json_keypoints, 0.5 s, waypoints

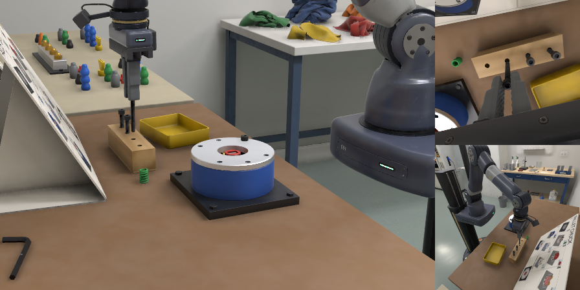R 530 -221 995, 1 0 -100, -10 -100 0, 12. Base. Camera 1043 947 1329, -48 -81 -33, -86 51 0
{"arm": {"points": [529.2, -221.1, 1114.9, 531.4, -205.2, 994.9, 528.3, -237.0, 994.9]}, "base": [0.0, 0.0, 0.000]}

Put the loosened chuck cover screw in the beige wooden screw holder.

{"arm": {"points": [529.9, -220.8, 1098.8, 531.5, -210.5, 978.8, 529.6, -230.9, 978.8]}, "base": [0.0, -0.1, 0.000]}
